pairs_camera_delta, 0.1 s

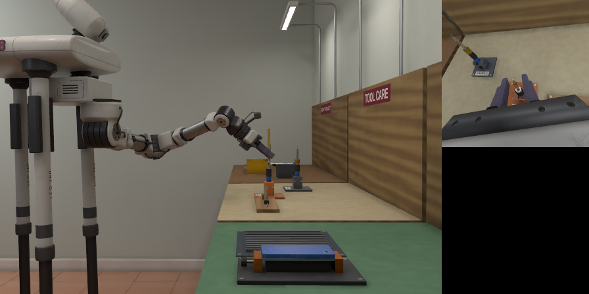R 182 28 1705, 76 63 18, 20 3 -98, 28. Camera 255, -1 -100 -4

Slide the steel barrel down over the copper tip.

position x=-7 y=-2 z=-2
